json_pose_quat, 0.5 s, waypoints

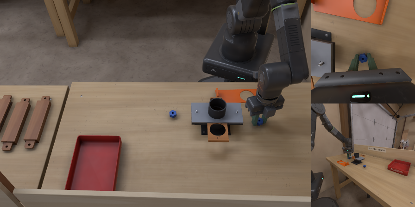R 471 191 18, 0 0 -100, -65 76 0, 25. Base. Camera 1215 213 972, -55 -31 -78, -43 90 -6
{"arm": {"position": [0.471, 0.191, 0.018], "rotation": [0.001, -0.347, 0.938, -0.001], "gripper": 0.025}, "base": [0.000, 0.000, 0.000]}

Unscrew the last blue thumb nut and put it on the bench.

{"arm": {"position": [0.471, 0.191, 0.019], "rotation": [0.001, -0.347, 0.938, 0.000], "gripper": 0.037}}
